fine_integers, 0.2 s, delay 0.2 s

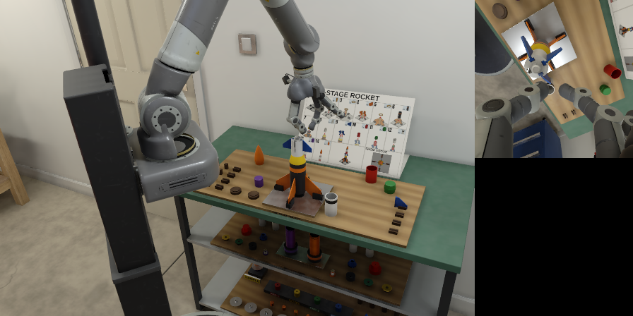R 525 142 294, 6 1 -100, 98 17 6, 13, tips 0 -19 176, 30 124 157, 0 17 178, -30 119 162. Base. Camera -65 -970 912, 26 83 -50, 94 -34 -9
52487,14244,29419,19926,23711,749,1254,0,-1884,17587,3034,12448,15707,0,1700,17800,-3034,11855,16232,0,0,0

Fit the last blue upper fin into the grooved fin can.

59952,8189,22958,27691,13897,339,1254,0,-1853,17592,3034,12365,15761,0,1628,17832,-3034,12055,16004,2,0,-1
